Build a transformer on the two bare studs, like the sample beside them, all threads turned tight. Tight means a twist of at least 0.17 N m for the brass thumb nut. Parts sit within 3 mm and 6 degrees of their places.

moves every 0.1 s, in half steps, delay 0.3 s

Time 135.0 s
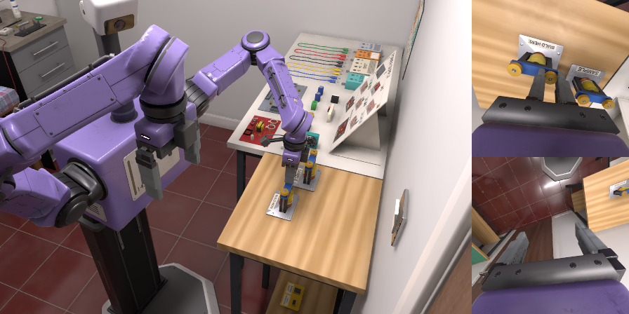C540 R472617377500600500552500586094e399601362 L541713480500600500540500591024e515638557

L500500500500640500500
L500500500500640500500
L500500500500640500500
L500500500500640500500
L500500500500640500500
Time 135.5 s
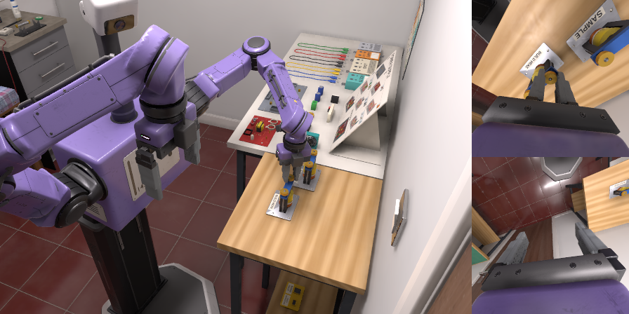C540 R472617377500600500552500586094e399601362 L541713480500600500598500521024e516644559

L500500500500640500500
L500500500500640500500
L500500500500640500500e501518504
L500500500500640500500
L500500500500640500500
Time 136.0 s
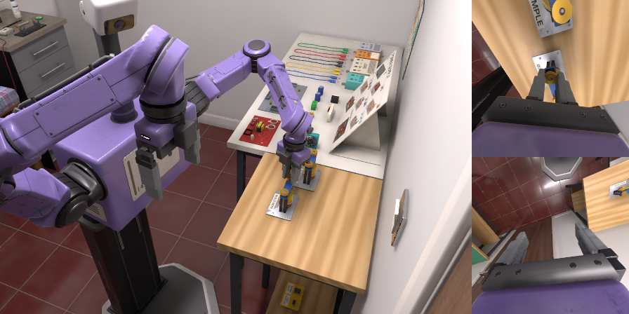C540 R472617377500600500552500586094e399601362 L541713480500600500559500419024e516646559

L500500500500638500500
L500500500500640500500
L500500500500640500500
L500500500500636500500
L500500500500616500500
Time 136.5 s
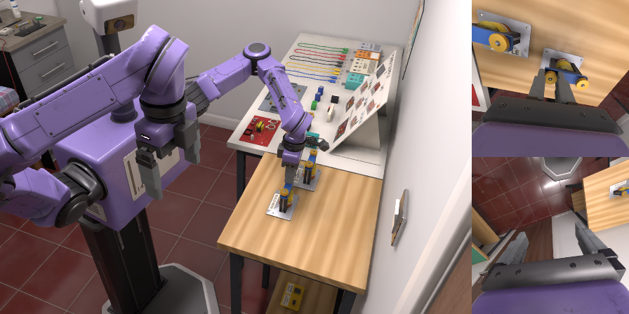C540 R472617377500600500552500586094e399601362 L541713480500600500460500408024e516649560

L500500500500590500500
L500500500500554500500
hold
hold
hold
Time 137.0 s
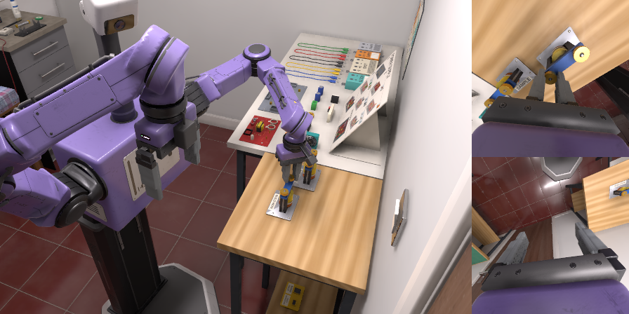C540 R472617377500600500552500586094e399601362 L541713480500600500403500478024e516650560

L500500500500500500510
hold
hold
hold
L500500500500492500500
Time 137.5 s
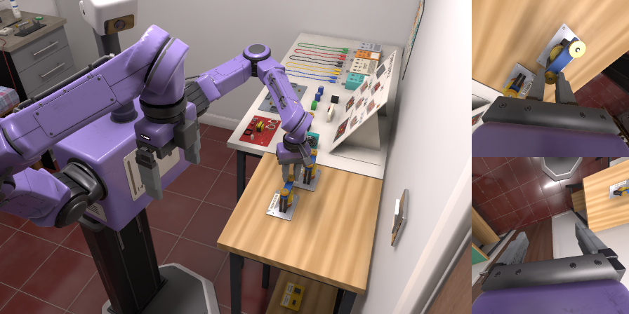C540 R472617377500600500552500586094e399601362 L541713480500600500401500488033e516650560

L500500500500454500500
L500500500500410500500
L500498500500374500500e500498500
L500500500500362500500
L500498500500360500500
L500500500500360500500
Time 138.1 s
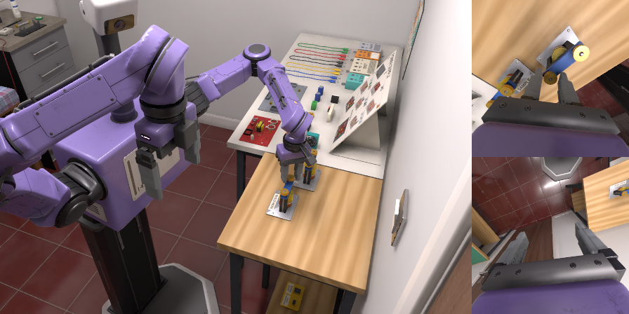C540 R472617377500600500552500586094e399601362 L541713480500600500406500467034e516650560

L500498500500360500500
L500500500500360500500
L499500498500360500500
L499500498500362500500e501496497
L500500500501362502500
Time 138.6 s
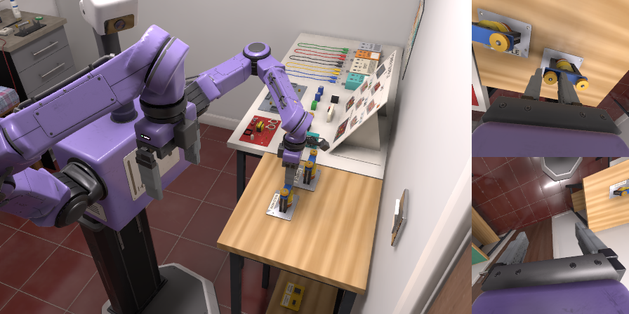C540 R472617377500600500552500586094e399601362 L541713480500600500481500402034e516648560

L498500501501360502500
L501500502500360500500
L500500500500360500500
L500500500500360500500
L500498500500360500500
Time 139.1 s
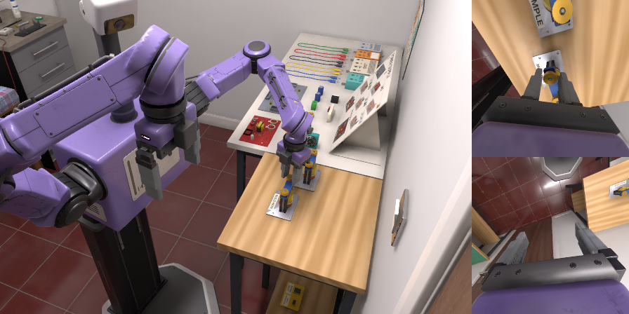C540 R472617377500600500552500586094e399601362 L541713480500600500575500434034e516647559

L500500500500360500500e498482494
L500500500500360500500
L500500500501360502500e500486494
L500498500501360502500
L500500500500360500500
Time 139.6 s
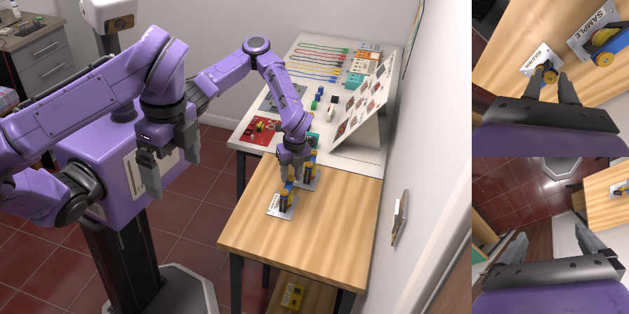C540 R472617377500600500552500586094e399601362 L541713480500600500595500532034e515643559

L500500500500360500500
L500500500500362500500e495468491
L500498500500366500500
L498500501500384500500
L500500500500410500500e494474489
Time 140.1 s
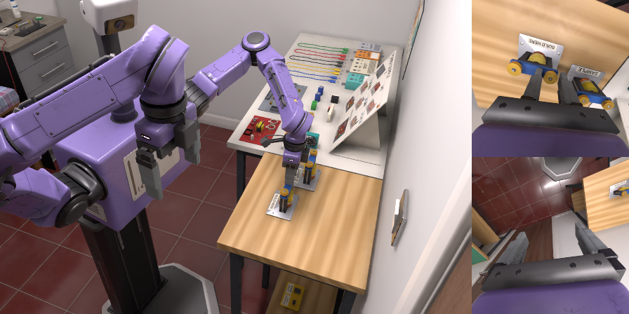C540 R472617377500600500552500586094e399601362 L541713480500600500519500598034e515637557

L500500500500446500500
hold
hold
L498500501500500500466
hold
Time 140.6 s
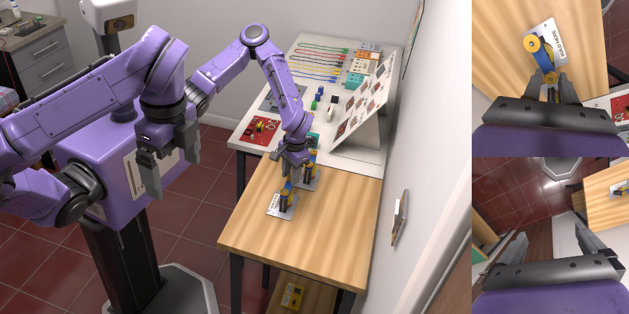C540 R472617377500600500552500586094e399601362 L541713480500600500443500582034e514631554

hold
hold
L499500498500508500500
L499500498500546500500
L499500498500590500500e506532513
L499500498500626500500
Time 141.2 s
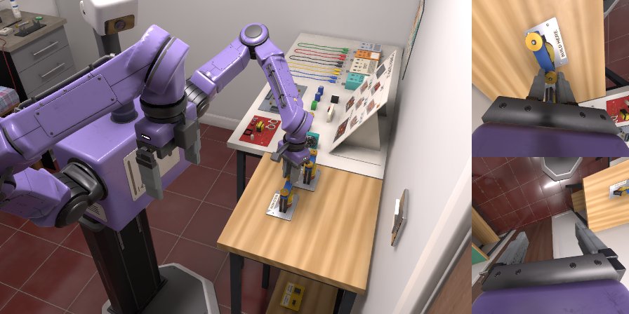C540 R472617377500600500552500586094e399601362 L541713480500600500440500580024e514631554

L500500500498638501500
L500500500498642501500e504536513
L500500500500640500500
L500500500500640500500
L500500500500640500500e504528507
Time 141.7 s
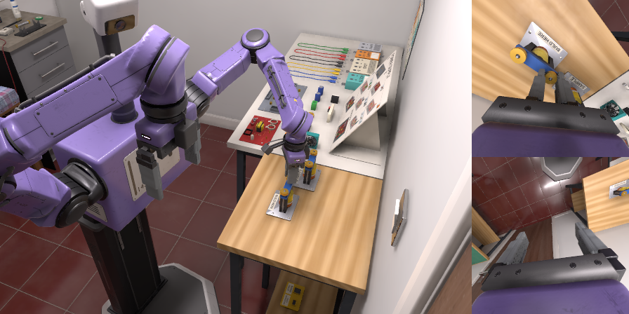C540 R472617377500600500552500586094e399601362 L541713480500600500499500600024e515636556

L500500500500640500500
L500500500500640500500
L500500500498640501500
L500500500498640501500
L500500500500640500500
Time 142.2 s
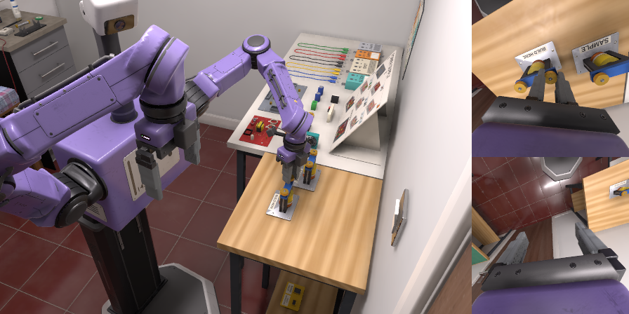C540 R472617377500600500552500586094e399601362 L541713480500600500586500550024e516642558

L500500500500640500500
L500500500500640500500e501516504
L500500500500640500500
L502500499500640500500
L502500499500640500500
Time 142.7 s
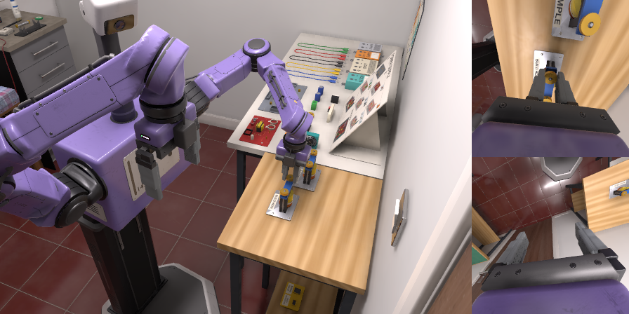C540 R472617377500600500552500586094e399601362 L541713480500600500587500450024e516645559

L502500499500638500500
L502500499498638501500
L502500499498640501500
L502500499498640501500
L502500499497640499500
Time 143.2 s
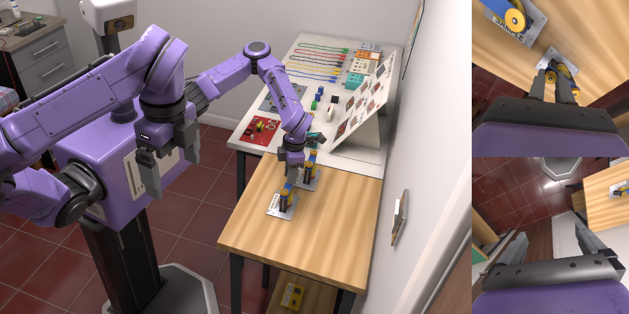C540 R472616377500600500552500586094e399601363 L541713480500600500500500400024e516648559

L502500499497636499500
L502500499499618498500
L501500497500590500500e501512504
L501500497500554500500
hold
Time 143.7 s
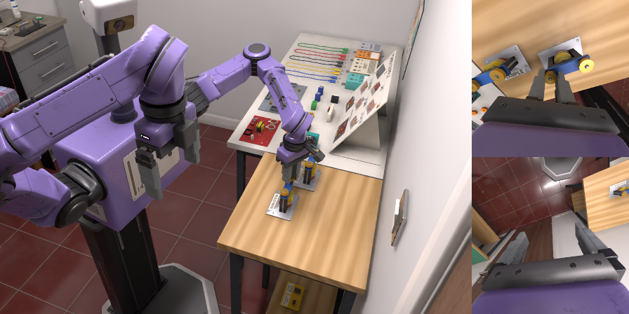C540 R472617377500600500552500586094e399601363 L541714480500600500414500449024e516649560

hold
hold
L499500498500500500510
hold
hold
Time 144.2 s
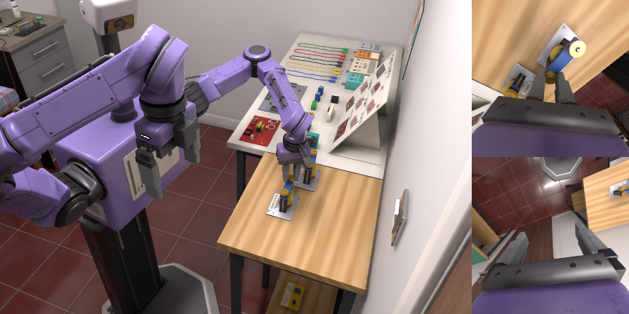C540 R472616377500600500552500586094e399601362 L541714480500600500401500489024e516651560

L500500500
L500500500500492500500
L500500500500452500500
L500500500500408500500
L500500500500374500500
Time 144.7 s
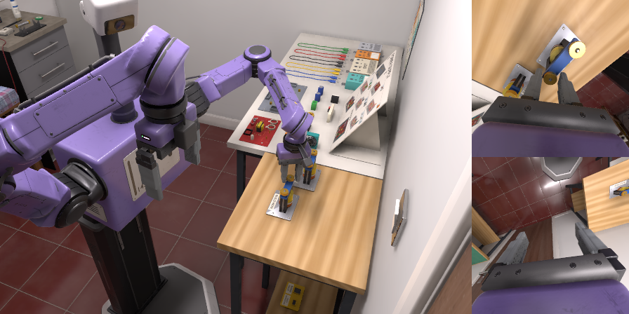C540 R472617377500600500552500586094e399601362 L541714480500600500401500489034e516651560

L500498500500364500500
L500500500500360500500
L500498500500360500500
L500500500500360500500
L498500501500360500500
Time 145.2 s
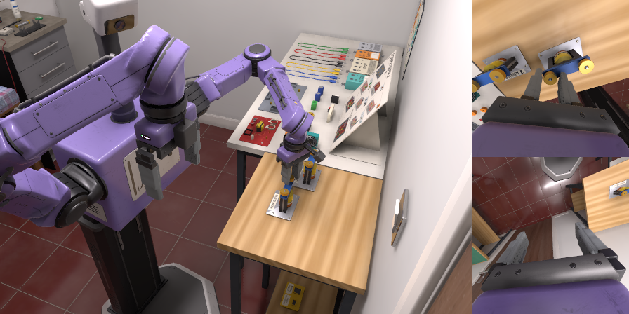C540 R472617377500600500552500586094e399601362 L541714480500600500427500432034e516650560

L498500501500360500500e499494498
L500500500500360500500
L500500500500360500500
L500500500501360502500
L500500500501360502500e501490496
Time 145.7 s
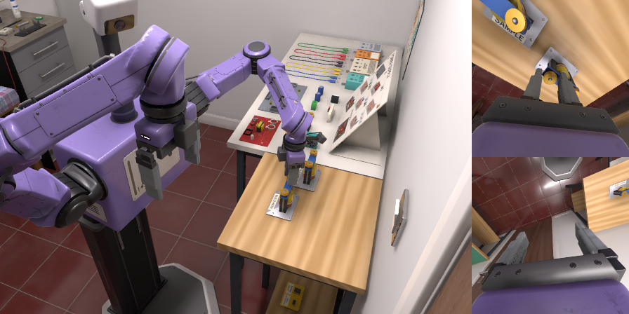C540 R472617377500600500552500586094e399601362 L541714480500600499522499403034e516647560

L500498500501360502500
L500500500500360500500
L500500500500360500500
L500500500500362500500e499484496
L500500500501362502500
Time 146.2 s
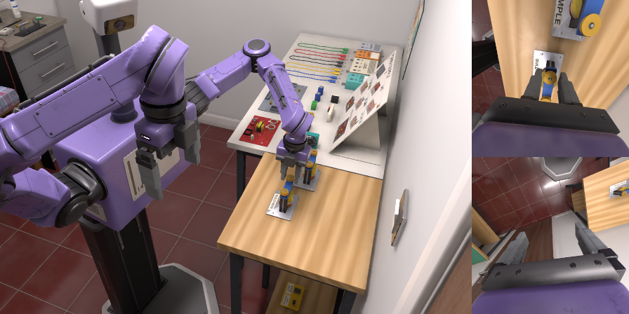C540 R472617377500600500552500586094e399601362 L541714480500600500596500471034e516645559

L500500500501360502500
L500500500500360500500e498478492
L500498500500360500500
L498498501500360500500e496476493
L500498500500360500500
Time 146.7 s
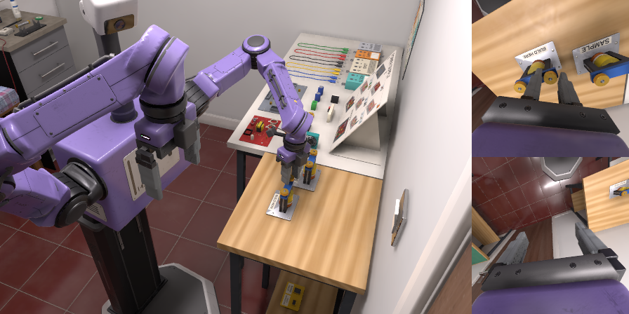C540 R472617377500600500552500586094e399601362 L541714480500600500573501568034e515641558

L500500500500364500500e496470489
L500500500500384500500
L500500500500410500500
L500500500500446500500
hold
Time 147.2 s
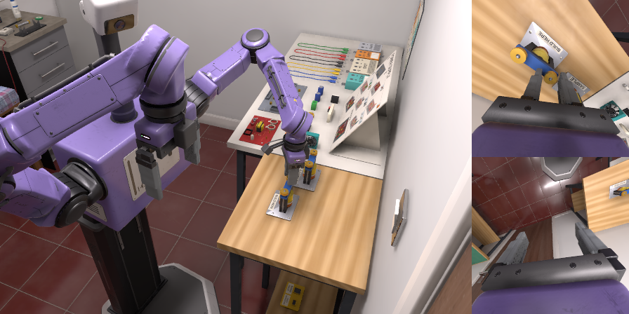C540 R472617377500600500552500586094e399601362 L541713480500600500478500598034e515635556

hold
L500500500500500500467
hold
hold
hold
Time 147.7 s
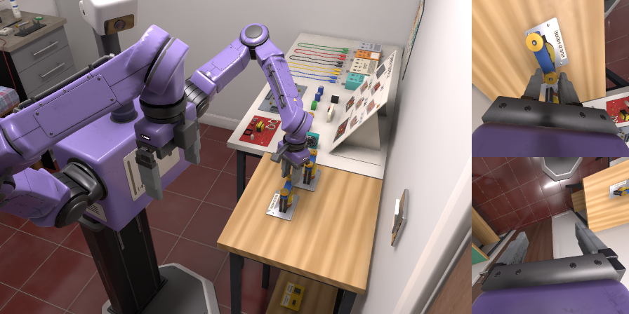C540 R472617377500600500552500586094e399601362 L541714480500600500440500580034e514631554

hold
hold
L500498500500508500500
L500500500500546500500e503522510
L500500500500592500500
L500500500498626501500
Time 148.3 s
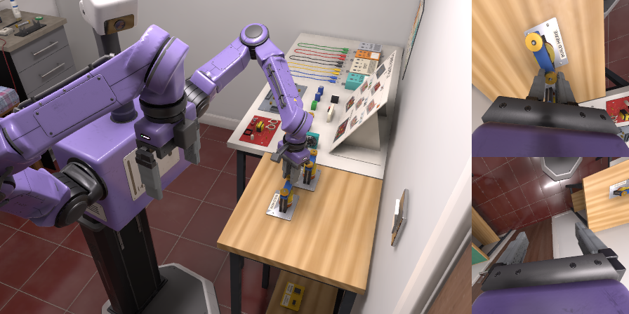C540 R472617377500600500552500586094e399601362 L541714480500600500440500580024e514631554

L500500500498638501500e506536511
L500500500500640500500
L500500500500640500500e506534511
L500500500500640500500
L500500500500638500500
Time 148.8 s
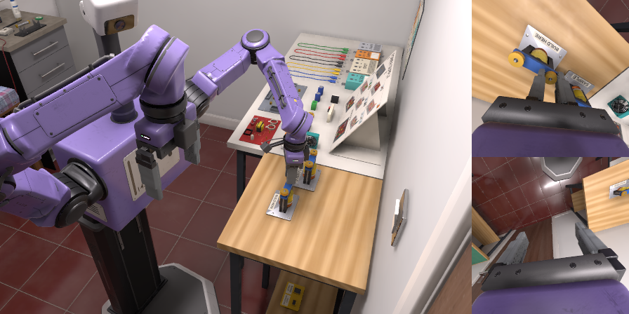C540 R472617377500600500552500586094e399601362 L541714480500600500510500599024e515637557

L500500500500640500500
L500500500500640500500e502522506
L500500500500640500500
L500500500500640500500
L500500500498640501500
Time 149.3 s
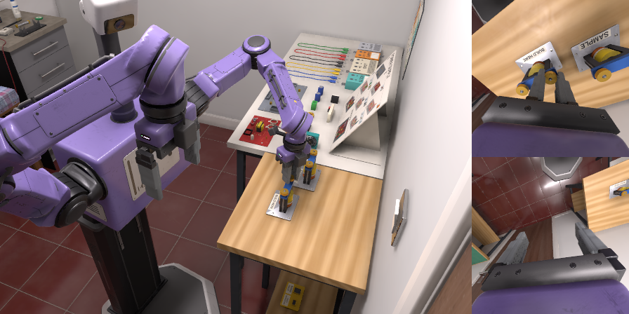C540 R472617377500600500552500586094e399601362 L541714480500600500591500541024e516642558

L500500500498640501500
L500500500500640500500
L500500500500640500500
L500500500500640500500e501516504
L500500500500640500500
